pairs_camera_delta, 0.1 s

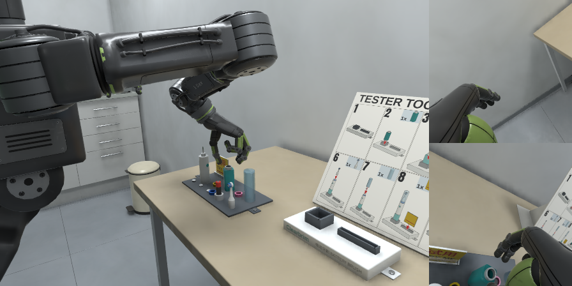R 40 44 855, 6 96 28, 99 -8 9, 38, tips 15 20 124, 24 73 125, 6 74 125, -10 40 66, -22 39 60. L -343 -191 1181, 5 96 28, -84 19 -50, 96, tips 15 12 123, 21 -106 124, 4 -106 125, -13 -107 122, -28 -104 102. Base. Camera 379, -5 -96 -28

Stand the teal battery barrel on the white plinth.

R: position x=-1 y=+16 z=+4 rotation rx=-0.1 ry=-1.0 rz=-0.3 thumb thumb_x=+0 thumb_y=+0 thumb_z=+0 index index_x=+0 index_y=+0 index_z=+0 middle middle_x=+0 middle_y=+0 middle_z=+0 ring ring_x=+0 ring_y=+0 ring_z=+0 little little_x=+1 little_y=+0 little_z=-1 | L: position x=+0 y=+0 z=+0 | base forward=+0 left=+0 turn_left=+0.0
